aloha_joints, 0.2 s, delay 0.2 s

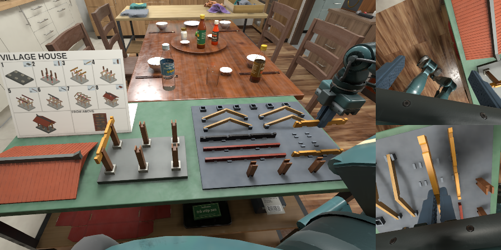R joints 80 102 -85 94 -88 86 -77, 298 -597 119, 0 0 -100, -94 35 0, 7. L joints 129 63 -112 107 -70 98 -103, 410 312 278, 1 1 -100, 58 -82 0, 110. Torso joints 315. Base. Head -26 43. Camera 104 -36 498, 66 -32 -68, -44 -90 0
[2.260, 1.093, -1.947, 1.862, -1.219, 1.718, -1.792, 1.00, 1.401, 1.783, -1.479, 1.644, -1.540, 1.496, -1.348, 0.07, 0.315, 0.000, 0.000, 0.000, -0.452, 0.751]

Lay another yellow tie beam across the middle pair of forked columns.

[2.260, 1.094, -1.947, 1.862, -1.219, 1.718, -1.792, 1.00, 1.385, 1.715, -1.421, 1.836, -1.555, 1.532, -1.301, 0.00, 0.315, 0.000, 0.000, 0.000, -0.451, 0.751]
